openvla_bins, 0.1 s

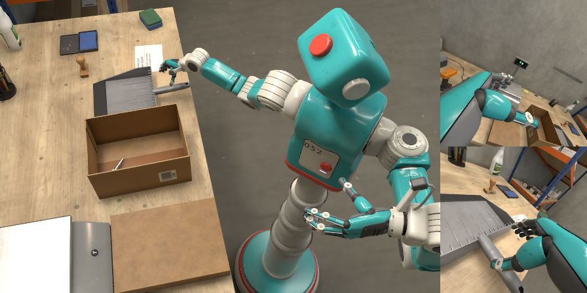R -179 -233 1315, -42 60 67, -55 -76 34, 54, tips 10 -1 82, 14 63 83, 2 63 83, -8 64 80, -18 63 71. L 158 76 587, -64 -53 55, 76 -56 34, 63, tips 10 8 81, 14 -69 82, 3 -70 83, -8 -70 80, -19 -69 68. Camera 1958, 1 -57 -82

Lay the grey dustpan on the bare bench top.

132 122 121 128 128 128 218 128 128 128 128 128 128 128 128 128 128 128 128 128 128 128 128 128 128 128 128 128 255 128 128 128 128 128 128 128 128 128 128 128 128 128 128 128
